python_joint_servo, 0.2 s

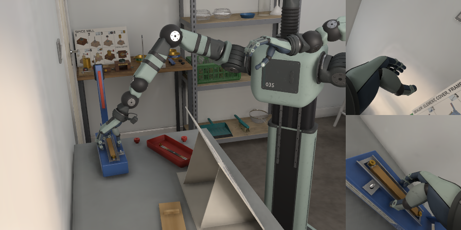R joints 127 36 -13 85 10 3 0, 525 -541 71, 0 1 -100, 74 -68 0, 51, tips 13 7 105, 20 70 105, 5 71 105, -8 34 53. L joints 154 45 63 137 23 30 -32, 434 2 452, 59 -50 -64, -49 41 -77, 49, tips 12 -8 104, 17 -70 105, 4 -70 105, -11 -71 102. Torso joints 740. Base. Camera 1567 433 755, -78 -50 -37, -53 85 -4
right.servo_j([2.219, 0.620, -0.231, 1.486, 0.181, 0.050, 0.000])
right.gripper.move(0.051)
right.move_thumb(0.013, 0.007, 0.105)
right.move_index(0.020, 0.070, 0.105)
right.move_middle(0.005, 0.071, 0.105)
right.move_ring(-0.008, 0.034, 0.053)
left.servo_j([2.693, 0.785, 1.105, 2.395, 0.402, 0.524, -0.563])
left.gripper.move(0.049)
left.move_thumb(0.012, -0.008, 0.104)
left.move_index(0.017, -0.070, 0.105)
left.move_middle(0.004, -0.070, 0.105)
left.move_ring(-0.011, -0.071, 0.102)
torso.move(0.740)
base.move(0.000, 0.000, 0.000)

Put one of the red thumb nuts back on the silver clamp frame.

right.servo_j([2.244, 0.616, -0.241, 1.496, 0.186, 0.040, -0.003])
right.gripper.move(0.050)
right.move_thumb(0.013, 0.008, 0.104)
right.move_index(0.020, 0.071, 0.105)
right.move_ring(-0.008, 0.034, 0.055)
left.servo_j([2.695, 0.785, 1.105, 2.396, 0.403, 0.525, -0.564])
left.move_thumb(0.013, -0.008, 0.104)
